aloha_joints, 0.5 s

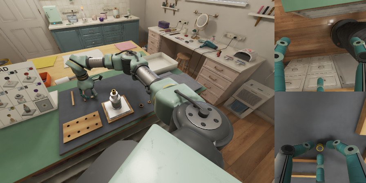R joints 84 32 -89 70 -127 104 57, 603 -234 41, 0 -1 -100, -64 77 -1, 32, tips 0 -24 146, 21 12 146, -20 12 147. L joints -16 127 23 119 -84 91 -79, 368 356 261, 0 0 -100, 0 -100 0, 142, tips 0 82 147, 71 -41 147, -71 -41 147. Torso joints 393. Base. Head -51 45. Camera 77 -62 550, 44 -55 -71, -77 -63 0
[-0.281, 2.212, 0.403, 2.074, -1.468, 1.585, -1.386, 1.00, 0.000, 0.082, 0.147, 0.071, -0.041, 0.147, -0.071, -0.041, 0.147, 1.462, 0.553, -1.558, 1.230, -2.221, 1.814, 0.988, 0.22, 0.000, -0.024, 0.146, 0.021, 0.012, 0.146, -0.020, 0.012, 0.147, 0.393, 0.000, 0.000, 0.000, -0.886, 0.786]

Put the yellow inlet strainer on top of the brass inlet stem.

[-0.280, 2.212, 0.402, 2.074, -1.468, 1.585, -1.386, 1.00, 0.000, 0.082, 0.147, 0.071, -0.041, 0.147, -0.071, -0.041, 0.147, 1.451, 0.551, -1.556, 1.224, -2.223, 1.803, 0.991, 0.19, 0.000, -0.022, 0.146, 0.019, 0.011, 0.146, -0.019, 0.011, 0.146, 0.393, 0.000, 0.000, 0.000, -0.885, 0.786]
